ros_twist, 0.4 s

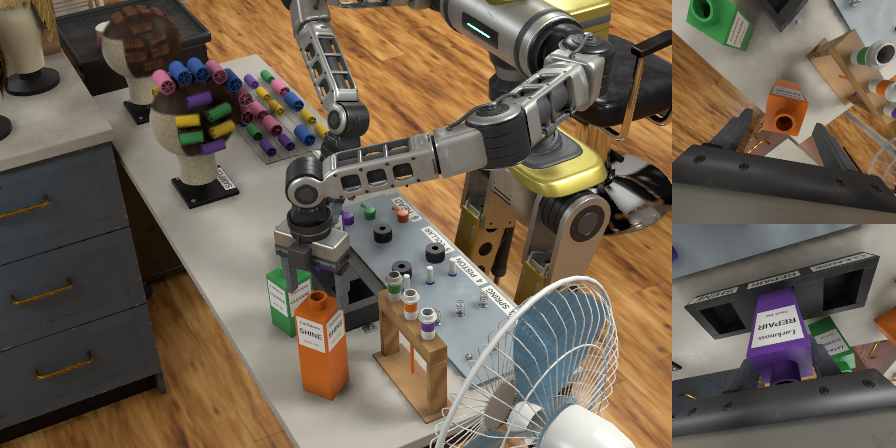R 453 -8 921, 35 -1 -94, 1 100 -1, 58. L 579 260 985, 0 0 -100, -55 84 0, 84. Base. Camera 1038 1428 1979, -32 -76 -57, -90 44 -7

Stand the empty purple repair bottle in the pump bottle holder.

right_twist: {linear: {x: -0.001, y: 0.001, z: -0.030}, angular: {x: 0.00, y: 0.00, z: 0.02}}
right_gripper: {position: 0.076}
left_twist: {linear: {x: 0.001, y: 0.002, z: -0.123}, angular: {x: 0.03, y: 0.00, z: 0.00}}
left_gripper: {position: 0.084}
cmd_vel: {linear: {x: 0.000, y: 0.000}, angular: {z: 0.000}}
